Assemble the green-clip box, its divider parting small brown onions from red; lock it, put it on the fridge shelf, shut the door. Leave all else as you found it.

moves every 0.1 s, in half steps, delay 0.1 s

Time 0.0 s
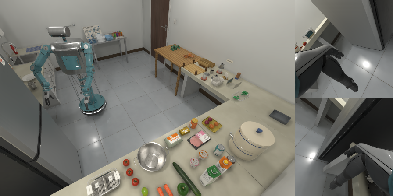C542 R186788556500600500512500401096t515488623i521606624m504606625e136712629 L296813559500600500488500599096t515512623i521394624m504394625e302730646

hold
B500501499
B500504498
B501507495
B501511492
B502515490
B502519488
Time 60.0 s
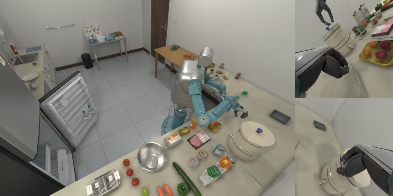C542 R696725439516599495594483470020t516529624i521565626m504564626e606710415 L702765503502596473480527594008t516462621i521442623m504437624e685745605

L544500604504466502500m500498501
L544500604502466502500
L544500604502466504500
L544502604502466504500
L544502604504466504500
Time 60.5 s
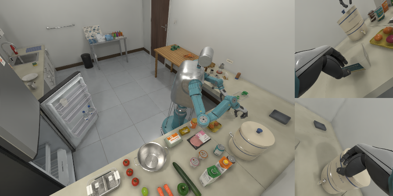C542 R696725439516599495594483470020t516529624i521565626m504564626e606710415 L714765531507597476451525584020t515470625i521436625m504435625e679744628

L544500604504466502500
L546500604504464502500
L546500604502464504500
L544502604502466504500
L544502604504466504500
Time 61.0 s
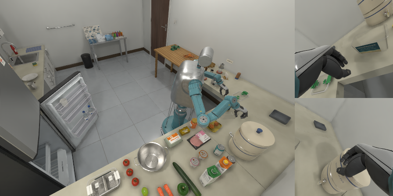C542 R696725439516599495594483470020t516529624i521565626m504564626e606710415 L726765559511598481427521565020t515470625i521436625m504435625e671737647

L544500604504466502500
L546500604504466502500
L546500604504464502500
L546500604502464504500
L544502604502466504500
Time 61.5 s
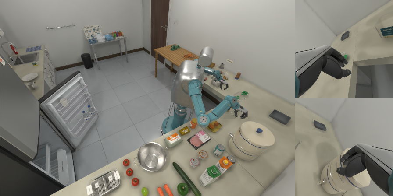C542 R696725439516599495594483470020t516529624i521565626m504564626e606710415 L738765587513598487409517539020t515470625i521436625m504435625e665727659

L544502604504466504500
L544500604504464502500
L546500604504464502500
L546500604502466504500
L546500606502466504500
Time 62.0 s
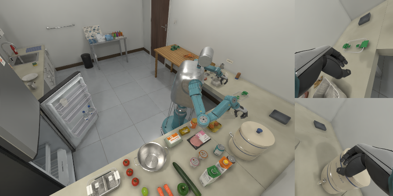C542 R696725439516599495594483470020t516529624i521565626m504564626e606710415 L750766615513599493401514509020t515470625i521436625m504435625e661719665

L546500604504466502500
L546500604504464502500
L544500604504464504500
L544500604504466504500
L546500604504466502500
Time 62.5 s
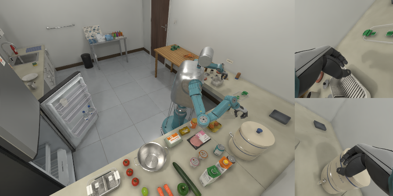C542 R696725439516599495594483470020t516529624i521565626m504564626e606710415 L762766643511599499403510478020t515470625i521436625m504435625e664717665

L546502602504466502500
L542508596502468502500
L538516584502472502500
L524526554502482502500
L510530522504492500500
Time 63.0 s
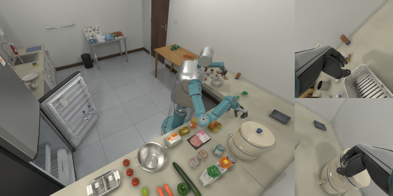C542 R696725439516599495594483470020t516529624i521565626m504564626e606710415 L772768668508600503413508452020t515470625i521436625m504435625e673719660

L504522504
L502512500
L500504500500500500500
hold
hold
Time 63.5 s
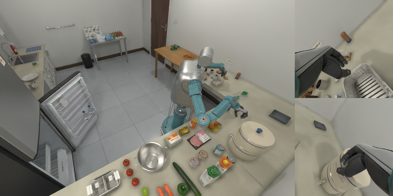C542 R696725439516599495594483470020t516529624i521565626m504564626e606710415 L773772669507600504414509450020t515470625i521436625m504435625e675721657

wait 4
L500500502
hold
hold
hold
L498510498
L496522496
L496534494
